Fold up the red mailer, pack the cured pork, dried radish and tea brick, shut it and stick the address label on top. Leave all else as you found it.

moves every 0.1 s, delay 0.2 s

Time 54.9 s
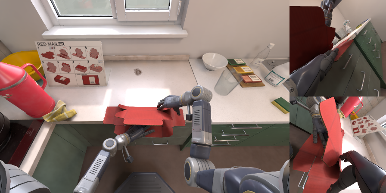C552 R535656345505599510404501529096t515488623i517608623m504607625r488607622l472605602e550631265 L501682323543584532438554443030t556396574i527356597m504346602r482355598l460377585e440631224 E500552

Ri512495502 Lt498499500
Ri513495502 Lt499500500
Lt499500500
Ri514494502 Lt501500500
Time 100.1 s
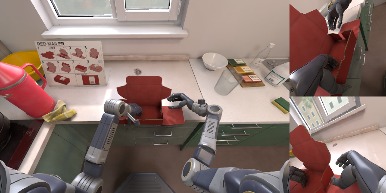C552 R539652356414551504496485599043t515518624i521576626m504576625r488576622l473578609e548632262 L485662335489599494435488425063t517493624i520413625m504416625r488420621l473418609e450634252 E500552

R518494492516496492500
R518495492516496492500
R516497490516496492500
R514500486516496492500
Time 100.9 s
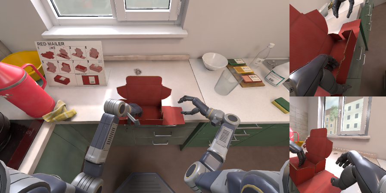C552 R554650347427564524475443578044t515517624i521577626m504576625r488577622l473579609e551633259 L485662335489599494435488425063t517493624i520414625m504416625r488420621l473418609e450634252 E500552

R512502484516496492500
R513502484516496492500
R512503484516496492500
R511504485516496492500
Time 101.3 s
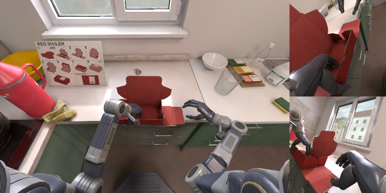C552 R561651340433565536463429560044t515517624i521577626m504576625r488577622l473579609e552633258 L485662335489599494435488425063t517493624i520414625m504416625r488420621l473418609e450634252 E500552

R510508488516496492500
R510513490516496492500
R509516491516496492500
R509516492516496492500
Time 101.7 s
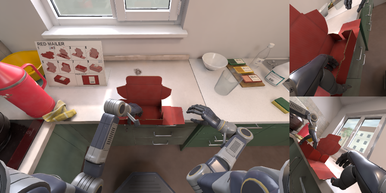C552 R566655335439562548451422538044t515517624i521577626m504576625r488577622l473579609e553633259 L485662335489599494435488425063t517493624i520414625m504416625r488420621l473418609e450634252 E500552

R509516492516495491500
R509516492516495491500
R508516492516496492500
R508514492516496492500e515498501
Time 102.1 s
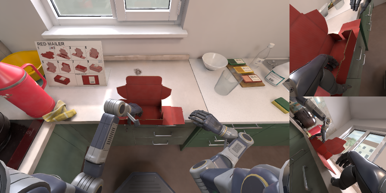C552 R570662332442556560439422515044t515517624i521577626m504576625r488577622l473579609e557632263 L485662335489599494435488425063t517493624i520414625m504416625r488420621l473418609e450634252 E500552

R505509495510498494500e512500496
hold
hold
R499500500
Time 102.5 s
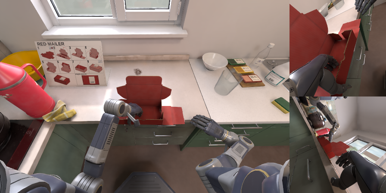C552 R572666330445551566433426501044t515517624i521577626m504576625r488577622l473579609e561631263 L485662335489599494435488425063t517493624i520414625m504416625r488420621l473418609e450634252 E500552

hold
hold
R499499499
hold
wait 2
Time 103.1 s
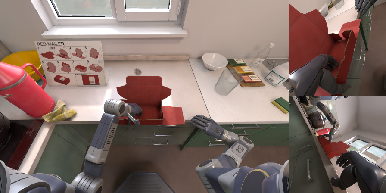C552 R572666330445551566433426501044t515517624i521577626m504576625r488577622l473579609e561631263 L485662335489599494435488425063t517493624i520414625m504416625r488420621l473418609e450634252 E500552

R498517500
R495530500 L498511496i501502500r500498500l500498500
R489521499 L499511497t499492500i501505501m500502500r500501500l500501500
R483507499 L499511497t499485500i501508501m500503500
R480501500 Lt499483499i501509501m500504500
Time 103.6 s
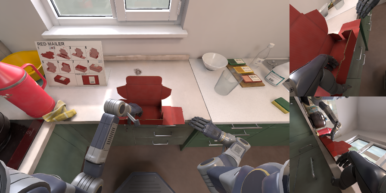C552 R571674330445551566433426501044t515517624i521577626m504576625r488577622l473579609e563631264 L485662335489599494435488425063t517493624i520414625m504416625r488419621l473417609e450634252 E500552

R481499500500499500500 Lt499486499i501507500m500502500
R486489501499498499500 Lt499489499i501506500r500501500l500501500
R489478503497496498500m500504501 Lt499493500i501505500m500499500
R489472505494494497500m500509502 Lt499494500i501504500
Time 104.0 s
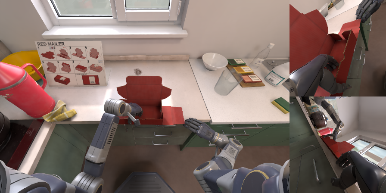C552 R564673330444551566433426501042t515517624i521577626m504571624r488577622l473579609e558633260 L485662335489599494435488425059t517491625i520415625m504420625r488421621l473419609e450634252 E500552

R487472506492492496500m500510502 Lt498495500i501503501m500498500
R485472508490490496500i500502500m501511503 Lt498496500i502502501
R485473510489489496500i500502500m501510503 Lt498497500
R482476511488489498500i500501500 L498512496i502502500
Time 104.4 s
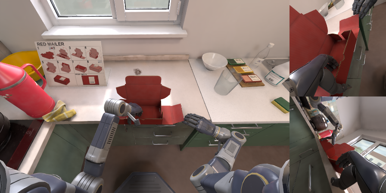C552 R560662331441559555430429501043t515517624i521576625m504574624r488577622l473579609e555633259 L485662336489599494435488425061t517492625i519415625m504418625r488421621l473420609e450634253 E500552

R479479511487490501500
R477481509487490502500i500499500m499501500 Lt498497500
R476482509487490502500
R474486510488489501500m499500500
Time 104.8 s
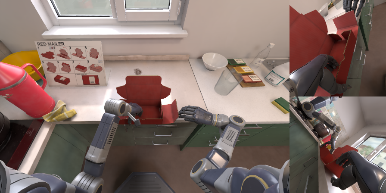C552 R552652334434568533429430502047t515517624i521577625m505581626r488577622l473579609e556631265 L485662335489599494435488425062t517493624i519415624m504418625r488421621l473420609e450634252 E500552

R471492510489489501500m499500500
R470496509491491502500i500501500m500499500
R469499507494494502500m500498499
R470503505497497502500i500502500m500497499
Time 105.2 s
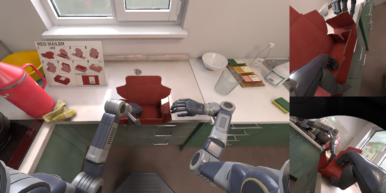C552 R540647337429570509430429503046t515517624i521576625m504580626r488577622l473579609e556629272 L485662335489599494435488425062t518493624i519415624m504418625r488421621l473420609e450634252 E500552

R472506504 Lt498497500
R483504502500500501500 Lm500499500
R494501500
hold
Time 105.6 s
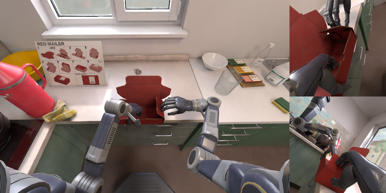C552 R528648339427569503432427503045t515517624i521577625m504577625r488577622l473579609e554629272 L486662335489599494435488425062t518493624i519415624m504418625r488421621l473420609e450634252 E500552

hold
R492505501500500492500t500503500i500499500l500499500 Lt498495500m500501500
R485509503499499483500t501509499i500496500m500498500r500498500l500498500
R485508502499499480500t502519497i500491499m500496500
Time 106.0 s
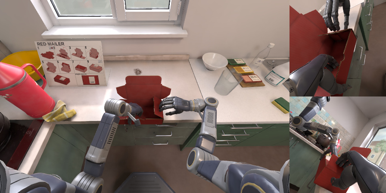C552 R527648339428569503431428503045t515517624i521577625m504577625r488577622l473579609e553629271 L485662335489599494435488425062t518493624i519415624m504417625r488421621l473420609e450634252 E500552

R490506501499500481500t502520495i500489498m500494499r500498500l500498500
R493504500499500481500t499494501i500501501m500499501 Lt498497500
R493504500499500481500i500502501m500499501r500498500l500498500 Lm500499500
R492505500499500481500t499492502i500503501
